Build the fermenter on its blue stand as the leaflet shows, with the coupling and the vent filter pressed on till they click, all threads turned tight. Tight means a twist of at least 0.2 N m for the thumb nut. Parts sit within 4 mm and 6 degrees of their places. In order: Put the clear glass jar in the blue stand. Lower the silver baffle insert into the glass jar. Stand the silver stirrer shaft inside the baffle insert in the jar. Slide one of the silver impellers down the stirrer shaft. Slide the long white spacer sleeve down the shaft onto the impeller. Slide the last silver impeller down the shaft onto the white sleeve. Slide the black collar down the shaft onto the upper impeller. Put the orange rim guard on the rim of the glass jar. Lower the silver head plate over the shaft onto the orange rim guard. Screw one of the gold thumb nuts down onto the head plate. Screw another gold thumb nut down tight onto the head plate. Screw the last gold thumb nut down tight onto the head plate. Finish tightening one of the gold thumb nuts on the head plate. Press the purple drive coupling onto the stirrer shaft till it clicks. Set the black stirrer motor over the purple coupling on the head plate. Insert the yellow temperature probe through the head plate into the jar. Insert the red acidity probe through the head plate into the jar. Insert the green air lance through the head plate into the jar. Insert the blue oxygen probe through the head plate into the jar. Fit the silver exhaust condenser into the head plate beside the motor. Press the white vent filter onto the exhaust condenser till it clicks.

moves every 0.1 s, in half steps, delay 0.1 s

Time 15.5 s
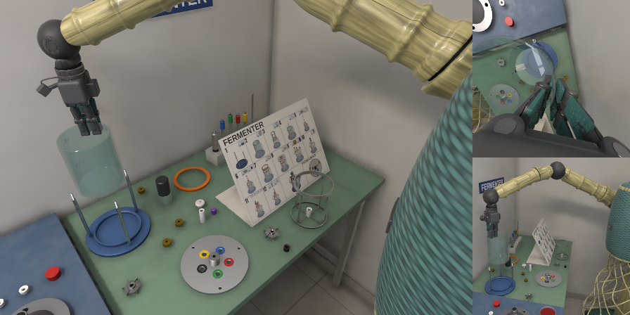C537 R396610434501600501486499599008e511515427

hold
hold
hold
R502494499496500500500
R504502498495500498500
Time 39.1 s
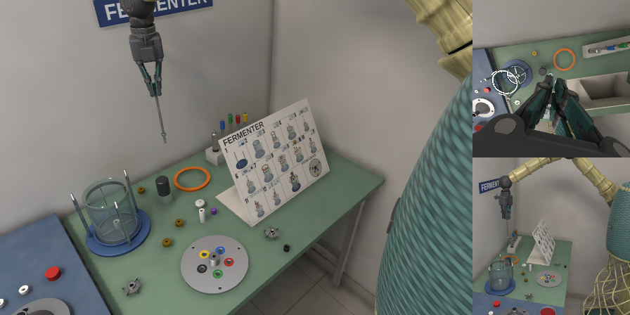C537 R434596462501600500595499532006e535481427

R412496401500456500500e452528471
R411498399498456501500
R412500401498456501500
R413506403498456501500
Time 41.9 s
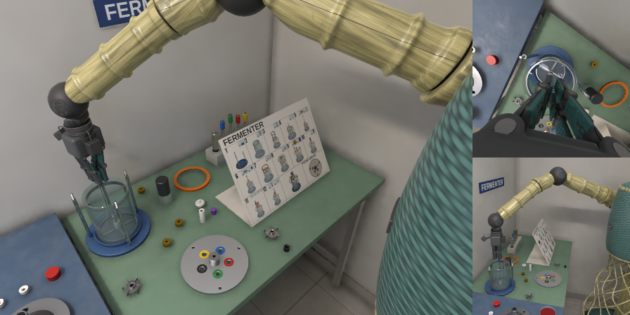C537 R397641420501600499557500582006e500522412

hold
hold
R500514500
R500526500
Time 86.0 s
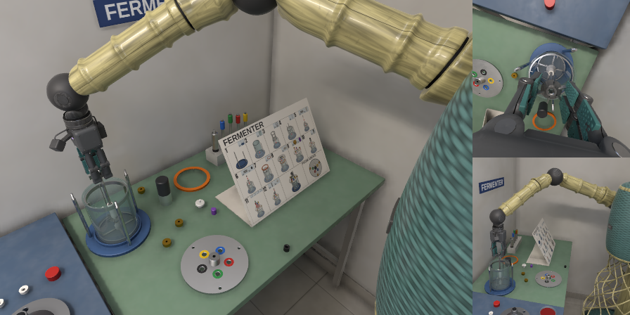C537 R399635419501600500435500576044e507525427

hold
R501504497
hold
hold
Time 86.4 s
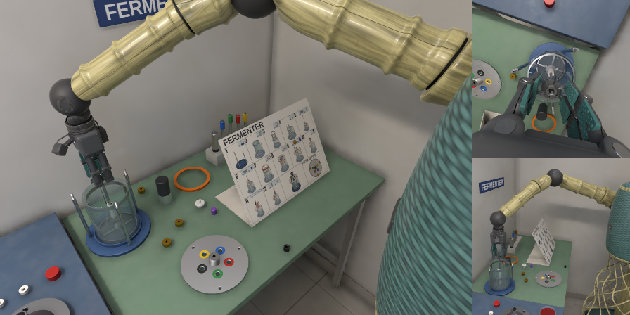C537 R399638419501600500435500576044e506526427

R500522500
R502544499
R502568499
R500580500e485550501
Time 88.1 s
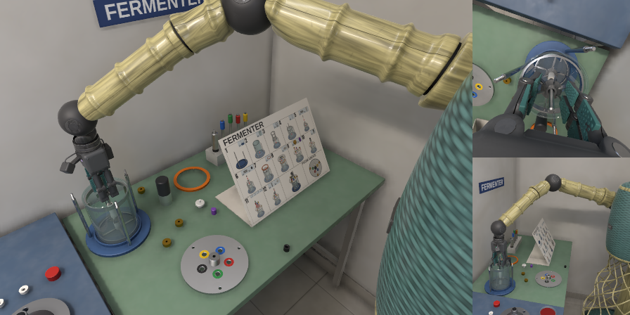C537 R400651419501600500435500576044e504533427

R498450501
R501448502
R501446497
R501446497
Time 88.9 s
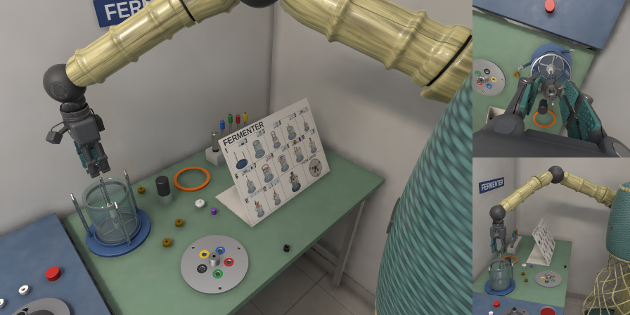C537 R399628419501600500435500576044e508520427

R500458500e508484503
R501472502e504488500
R500486500e502494499
hold
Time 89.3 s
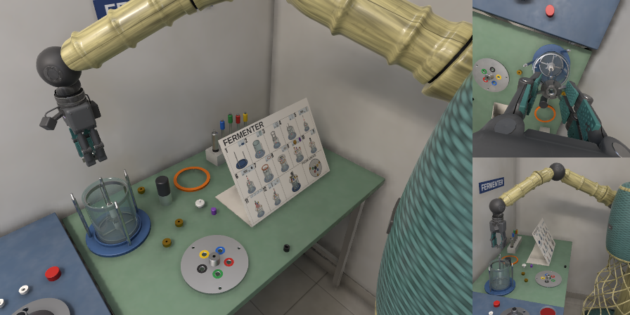C537 R400620419501600500435500576044e510516427

hold
R500498500
R500502500
R500518500
R501540497
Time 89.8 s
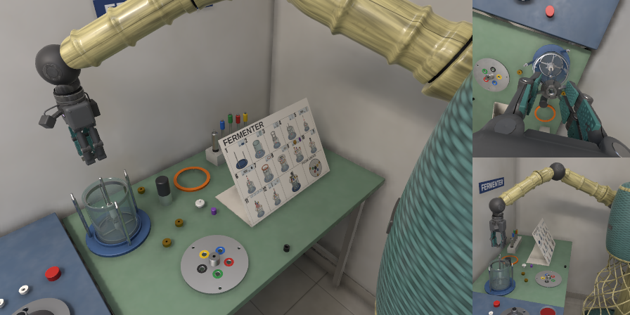C537 R399619419501600500435500576044e510516427

R499562498
R500572500502500499500
R500560500
R502540499e495526507
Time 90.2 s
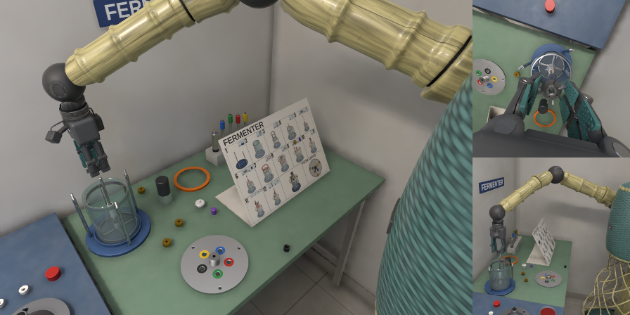C537 R399631419501600501435501576044e507522427

R502526499e496518506
R502520499
R499512498
hold
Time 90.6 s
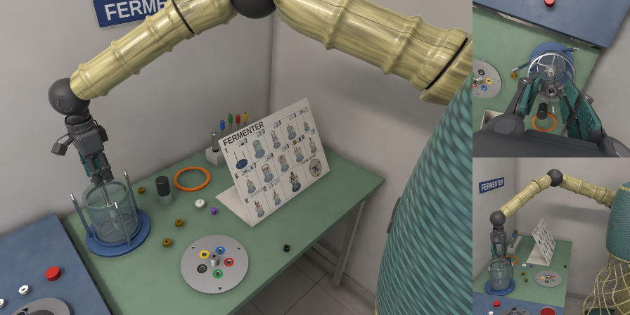C537 R400637419501600501435500576044e506527427

hold
R502498499
R502502499
R500518500
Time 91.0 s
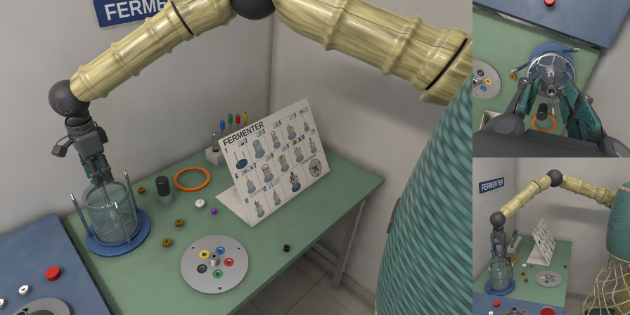C537 R399638419501600501435500576044e506527427

R500540500
R502566499
R501580502
R501576502
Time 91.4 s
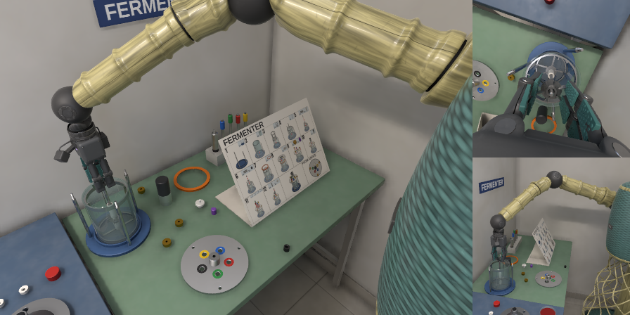C537 R400644419501600501435500576044e505531427

R501556502
R502534499
R502520499
R502512499
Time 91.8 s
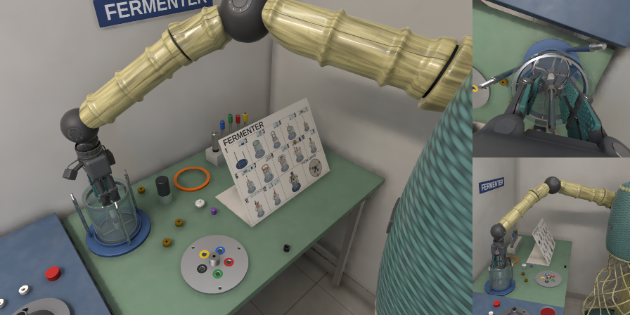C537 R400657419501600501435500576044e502538426

hold
hold
hold
R500490500e504500507
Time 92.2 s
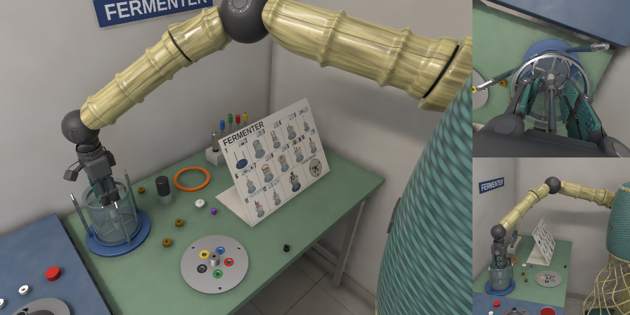C537 R400658419501600501435500576044e502539426

R500472500
R500454500
R502446499
R501446497
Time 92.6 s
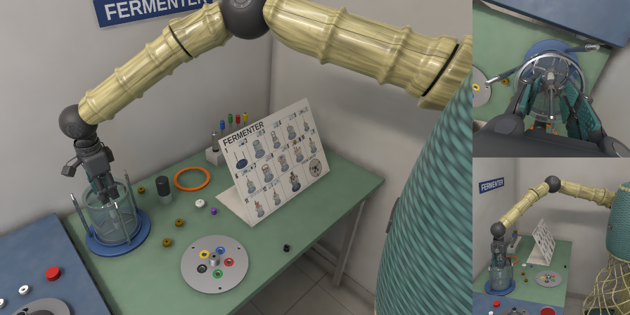C537 R399653419501600501435500576044e503536427

R500448500
R500450500
R500446500
R502448499
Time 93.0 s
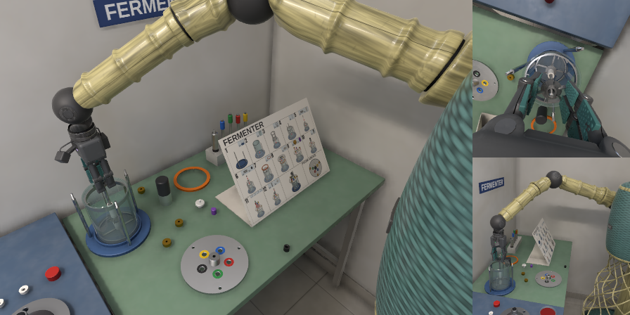C537 R399642419501600501435500576044e505528427

R500448500
R499448498e511478504
R499448498
R500448500
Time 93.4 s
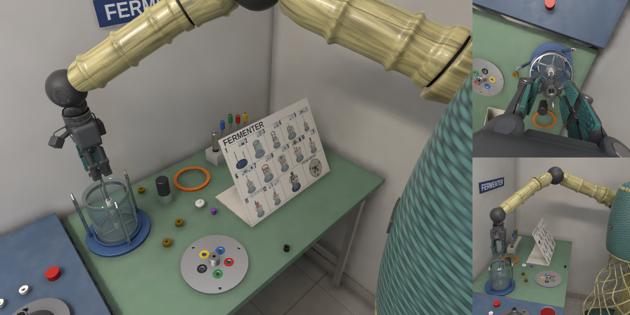C537 R400631419501600501435500576044e508522427

R500452500
R500460500
R500472500
R500486500
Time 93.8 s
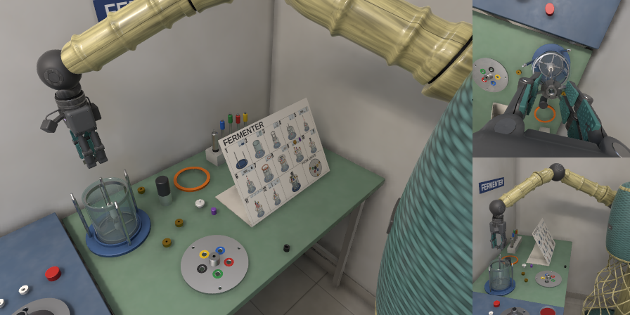C537 R400621419501600501435500576044e510517427

R500494500
hold
hold
R499520498
R499542498
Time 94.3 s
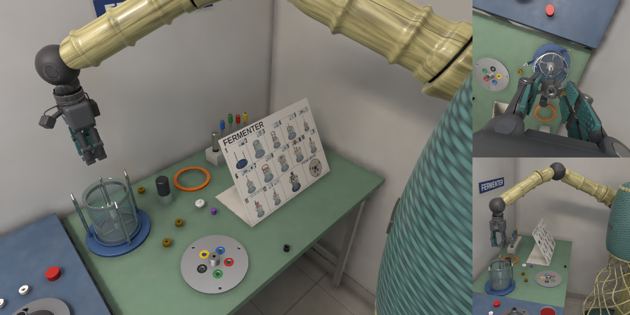C537 R400619419501600501435500576044e510516426

R500564500
R500570500e487540506
R502560499
R502542499
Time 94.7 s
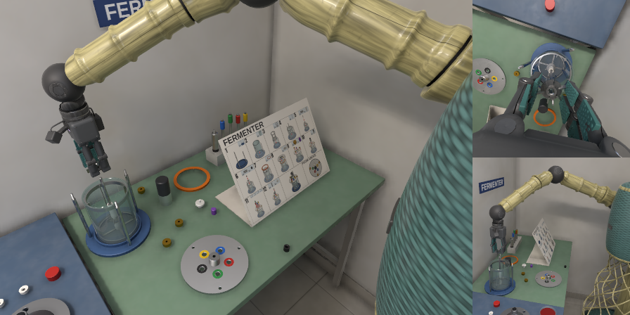C537 R400629419502600501435500576044e508522427

R501526497
R501520497
R499512498
hold
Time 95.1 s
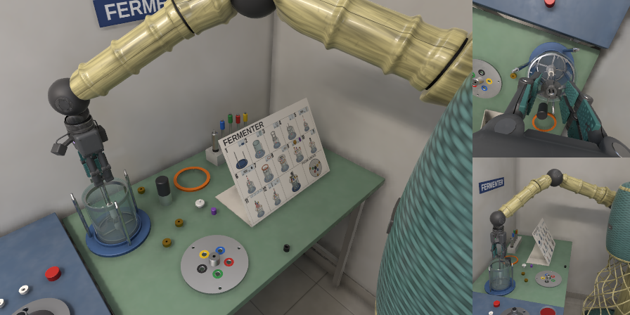C537 R400638419501600501435500576044e506526427

hold
hold
R502516499
R500538500
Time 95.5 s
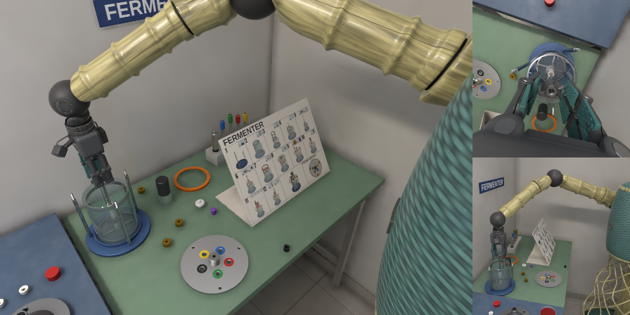C537 R399639419501600501435500576044e506527427

R500560500
R501570502
R503574501
R501556502e491540504
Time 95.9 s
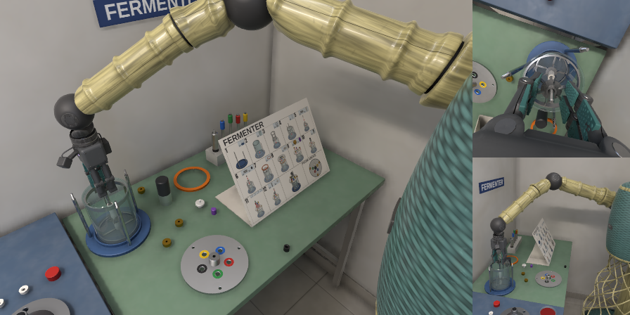C537 R400649419501600501435500576044e504533426

R502546499
R500534500
hold
R502512499
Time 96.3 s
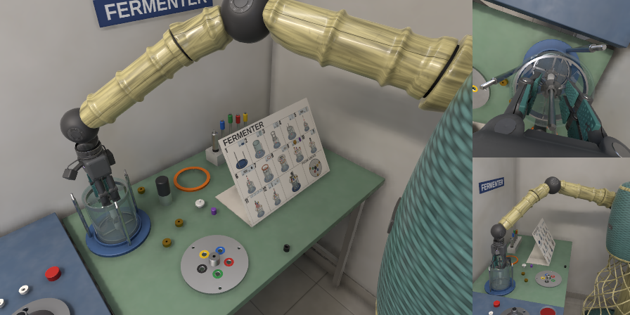C537 R399657419501600501435500576044e502539427

hold
hold
R498500501
hold
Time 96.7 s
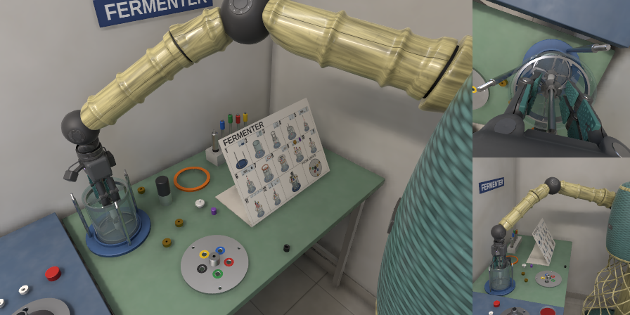C537 R400658419501600501435500576044e502539427

hold
hold
hold
hold
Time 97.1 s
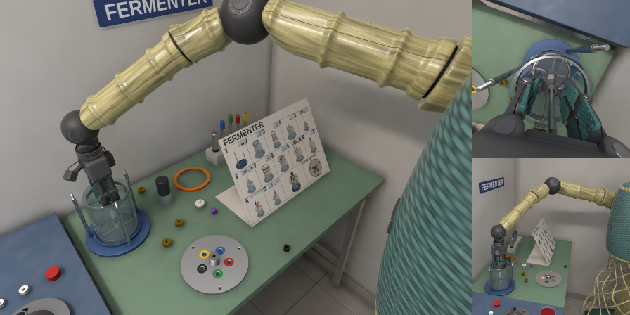C537 R399658419501600501435500576044e502539426

hold
hold
R500500500500500500510
hold
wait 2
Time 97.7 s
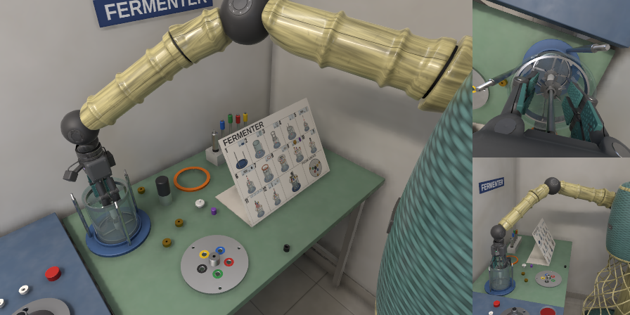C537 R399658419501600501435500576054e502539427

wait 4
R502498499
R502496499500500500460
R500496500500500500460
R500498500500500500460
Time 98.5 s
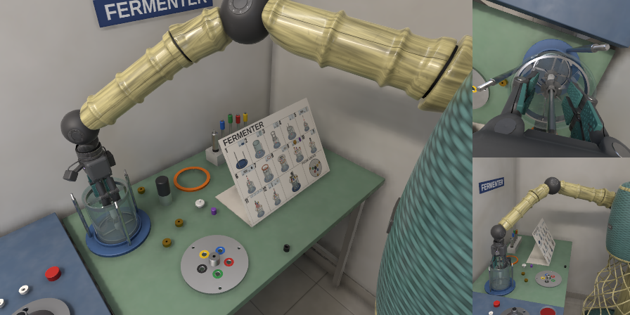C537 R400658419501600501435500576054e502539427

R502500499500500500490
R502502499500500500490
R500508500500500500490
R500516500
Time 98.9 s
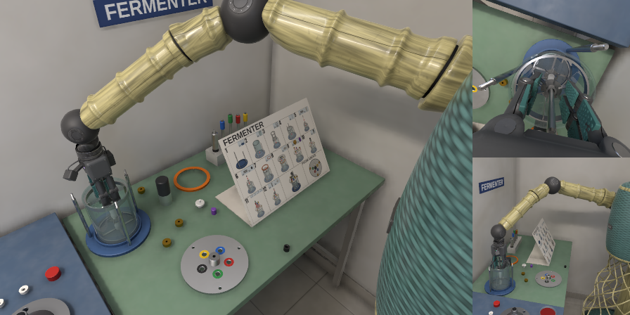C537 R400657419501600501435500576044e502539427

R502524499
R502530499
R499530498
R499526498
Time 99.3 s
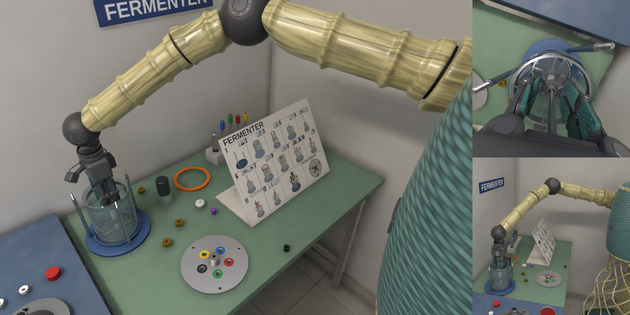C537 R400660419501600501435500576044e502540426

R502520499
hold
R502516499
hold
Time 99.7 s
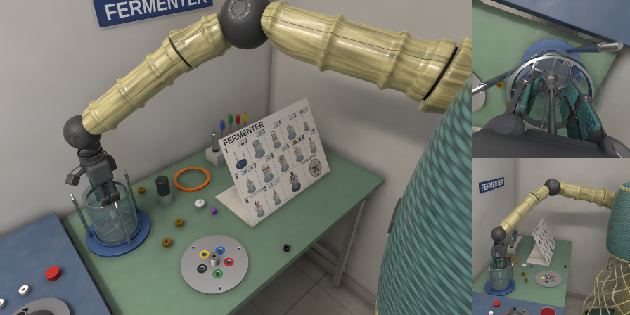C537 R400661419501600501435500576044e502542426

hold
R502512499
R502508499500500500510
R500506500500500500509
hold
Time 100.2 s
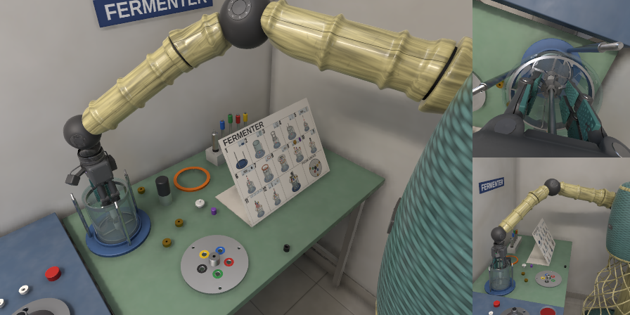C537 R400661419501600501435500576046e502541426

hold
R501498497
R500484500
R500464500
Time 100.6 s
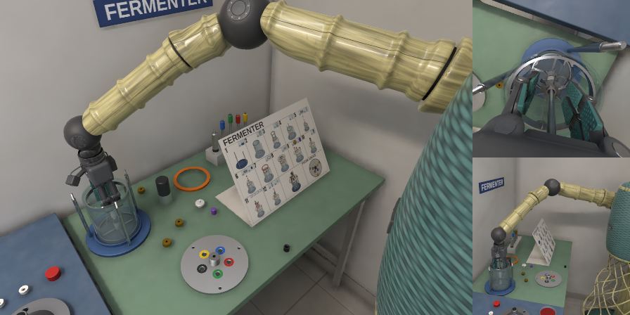C537 R400662419501600501435500576053e502542426

R504430498
R508402498500502500500e522434509
R519388497500506500500e531420513
R530396496499508498500e536420513
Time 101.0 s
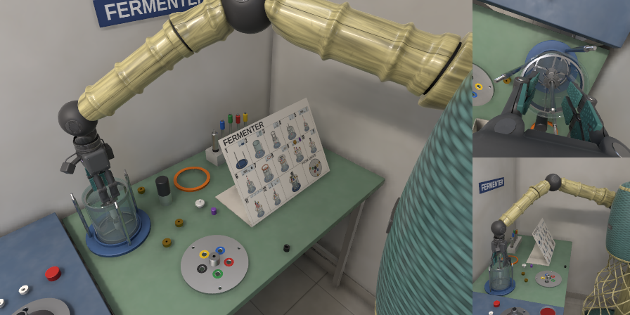C537 R400648419501600501435500576053e504532427

R544424494499512498500
R560456490499516498497
R584492485499522498497
R604520484500528500500
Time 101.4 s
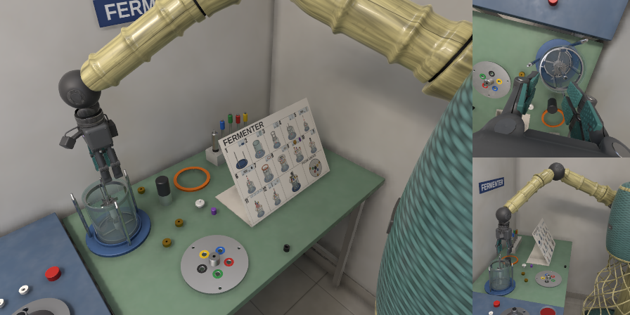C537 R409632417501600501442500582051e513515430

R613540484500532500500e540446513
R614548481499532498500
R615556480497532499500
R616556482499532498497
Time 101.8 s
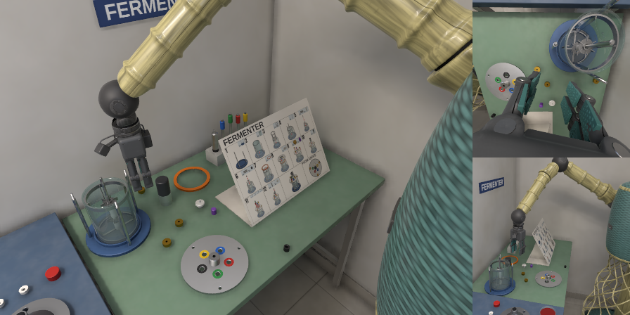C537 R433639414501600501462499592050e521502432

R616554482499532498500
R615554480500532500500e504470473
R614554481500532500500e496476466
R614554481499532498500e485480452
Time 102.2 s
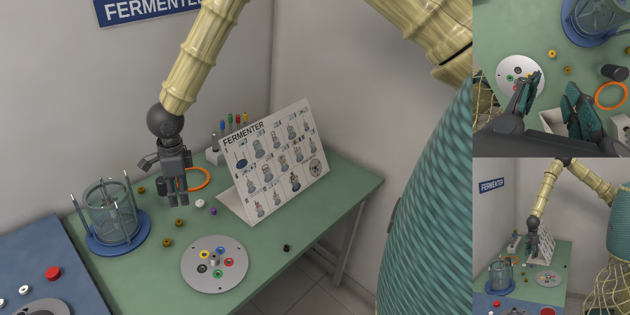C537 R458651410500600500485500599047e524494427

R614554481499532498500e473486442
R615554480499532498497
R614554481499530498500
R614556481500530500497
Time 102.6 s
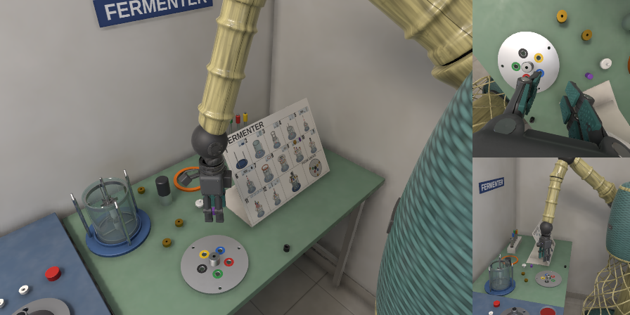C537 R483663406501600500510500600047e518490415

R614556481500532500500
R613554479501532497500
R612554482501532497500
R610552483500530500500
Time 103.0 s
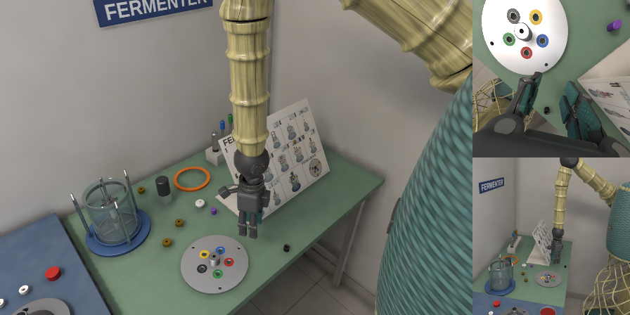C537 R507675402501600499533500594044e507497397

R592544487500524500497e461564475
R572534488502520499500e476554505
R547522492502514499500e489534519
R527512495
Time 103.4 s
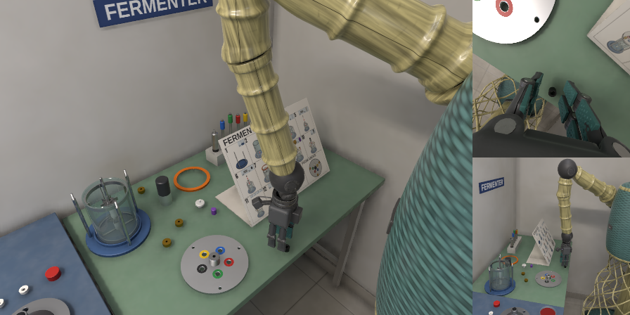C537 R527684399500600500551500586041e498510392

R513506498499502498500
hold
hold
hold
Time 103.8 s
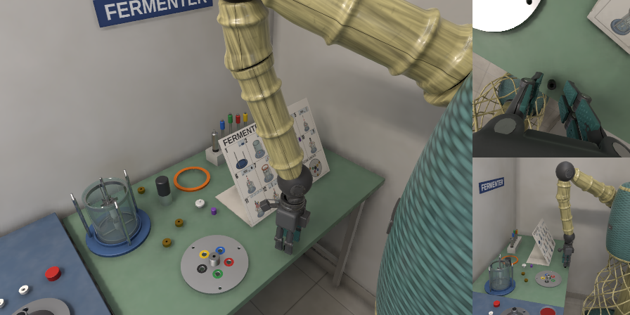C537 R531686398501600500554500584041e497513394

hold
R499516498500500500496e496518513
R500534500500500500489e492536524
R501536502e492538524
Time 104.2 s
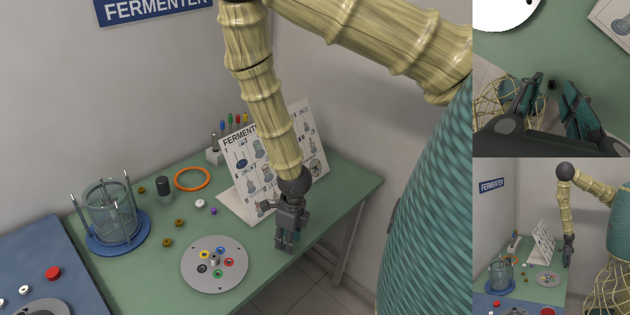C537 R531687398501600500553500585037e497514395

R499524503e496524518
R499510498
R501504497
hold
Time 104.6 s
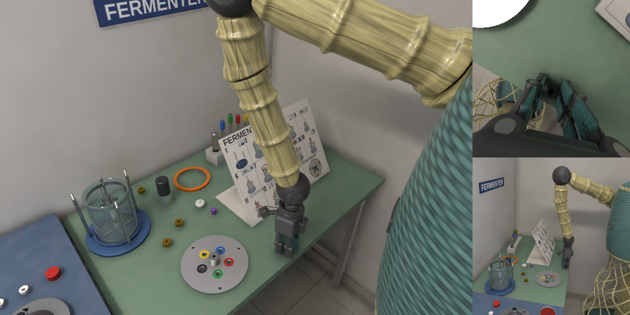C537 R531693399501600500553500585030e496520399

R500500500500500500470
hold
hold
hold
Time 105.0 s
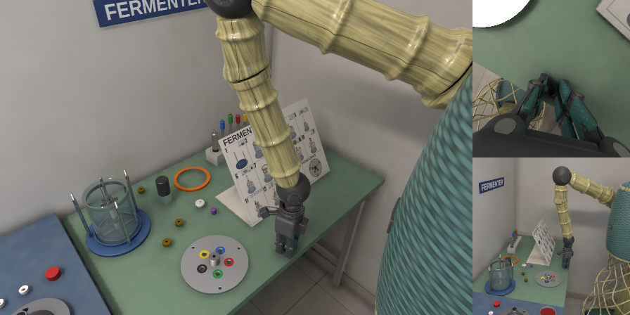C537 R531693399501600500553500585014e496520399

hold
hold
hold
R496478500
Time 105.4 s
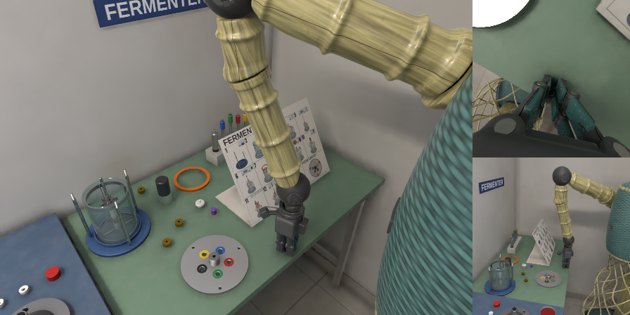C537 R531693399501600500553500585013e496520399

R486458503
R462444505
R437442509
R409442515500502500500
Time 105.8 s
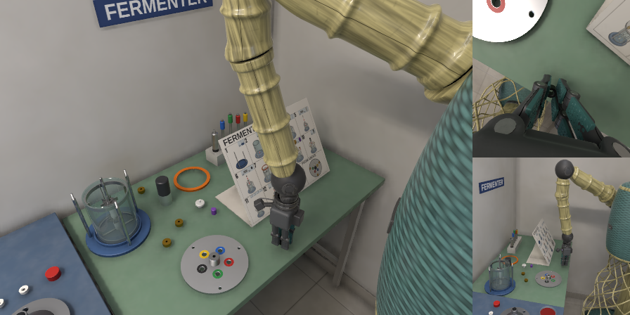C537 R527685399501600500553500585013e499511398

R393446518
R386446519
R384446518
R384448518
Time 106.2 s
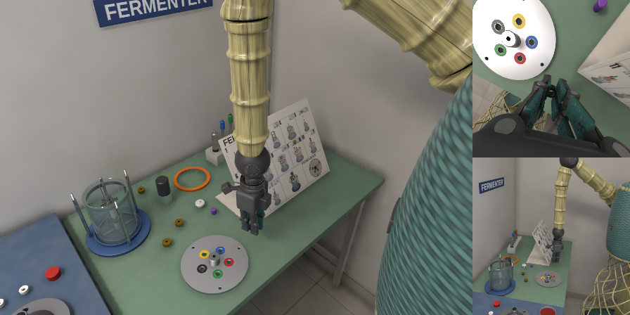C537 R502672403501600500554499584013e508495400

R384448518501502502500
R386448517
R386446517
R384446518498502501500
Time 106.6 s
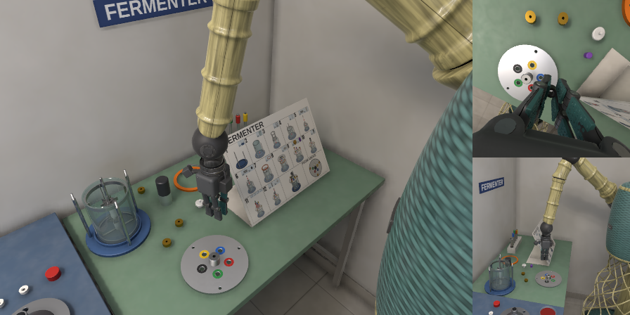C537 R477660407501600500555499584013e513489401

R385448520e506502517
R384448518e499508512
R386448517e494512505
R385446515501502502500e488516504
